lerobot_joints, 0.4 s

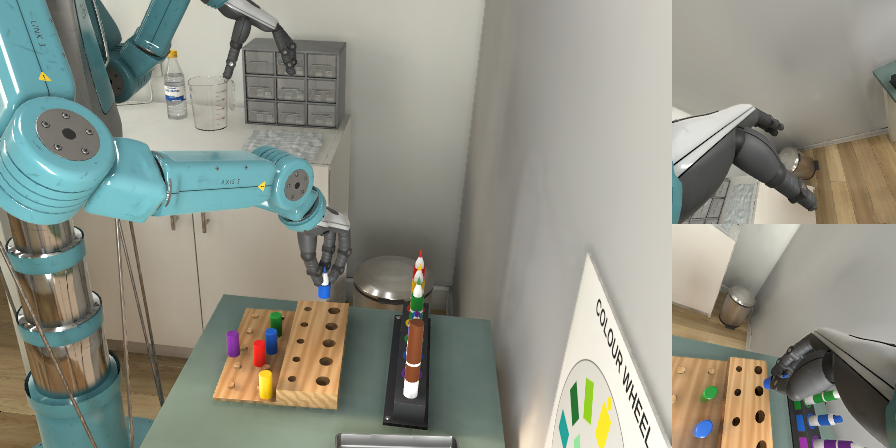R joints 8 54 -34 100 51 -39 -2, 403 -304 121, 0 0 -100, 87 49 0, 3, tips 16 37 124, 24 54 125, 6 57 125. L joints 23 -4 -32 126 -13 -115 25, 403 71 340, 0 0 -100, -100 0 0, 96, tips 15 12 123, 21 -106 124, 4 -106 125. Torso joints 469. Base. Camera 135 -1096 630, 30 84 -45, 94 -33 2
{"right_j1.pos": 8.4, "right_j2.pos": 54.0, "right_j3.pos": -33.7, "right_j4.pos": 99.8, "right_j5.pos": 50.6, "right_j6.pos": -38.6, "right_j7.pos": -2.0, "right_grip.pos": 3, "right_thumb_x.pos": 15.9, "right_thumb_y.pos": 37.4, "right_thumb_z.pos": 124.1, "right_index_x.pos": 23.9, "right_index_y.pos": 53.7, "right_index_z.pos": 125.3, "right_middle_x.pos": 6.4, "right_middle_y.pos": 57.2, "right_middle_z.pos": 125.4, "left_j1.pos": 23.3, "left_j2.pos": -4.4, "left_j3.pos": -32.0, "left_j4.pos": 126.5, "left_j5.pos": -13.0, "left_j6.pos": -114.7, "left_j7.pos": 24.7, "left_grip.pos": 100, "left_thumb_x.pos": 15.2, "left_thumb_y.pos": 12.0, "left_thumb_z.pos": 123.1, "left_index_x.pos": 21.2, "left_index_y.pos": -105.7, "left_index_z.pos": 124.2, "left_middle_x.pos": 4.1, "left_middle_y.pos": -106.2, "left_middle_z.pos": 125.3, "t1.pos": 469.1, "forward.pos": 0.0, "left.pos": 0.0, "turn_left.pos": 0.0}

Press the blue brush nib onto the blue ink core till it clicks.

{"right_j1.pos": 14.4, "right_j2.pos": 54.3, "right_j3.pos": -28.8, "right_j4.pos": 90.9, "right_j5.pos": 52.3, "right_j6.pos": -42.2, "right_j7.pos": 3.2, "right_grip.pos": 0, "right_thumb_x.pos": 16.4, "right_thumb_y.pos": 51.0, "right_thumb_z.pos": 119.2, "right_index_x.pos": 22.1, "right_index_y.pos": 48.6, "right_index_z.pos": 123.2, "right_middle_x.pos": 5.6, "right_middle_y.pos": 49.9, "right_middle_z.pos": 121.6, "left_j1.pos": 23.3, "left_j2.pos": -4.4, "left_j3.pos": -32.0, "left_j4.pos": 126.5, "left_j5.pos": -13.1, "left_j6.pos": -114.7, "left_j7.pos": 24.7, "left_grip.pos": 100, "left_thumb_x.pos": 15.2, "left_thumb_y.pos": 12.0, "left_thumb_z.pos": 123.1, "left_index_x.pos": 21.2, "left_index_y.pos": -105.7, "left_index_z.pos": 124.2, "left_middle_x.pos": 4.1, "left_middle_y.pos": -106.2, "left_middle_z.pos": 125.3, "t1.pos": 469.1, "forward.pos": 0.0, "left.pos": 0.0, "turn_left.pos": 0.0}
